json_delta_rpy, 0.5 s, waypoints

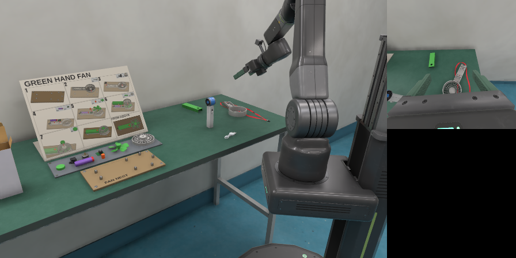R 233 -554 1002, 60 -53 -60, -66 -75 0, 102. Base. Camera 312 840 1335, 11 -91 -41, -99 -12 0

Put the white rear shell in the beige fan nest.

{"arm": {"position": {"x": 0.3, "y": 0.8, "z": -121.1}}, "base": {"forward": 0.1, "left": 0.1, "turn_left": 0.0}}
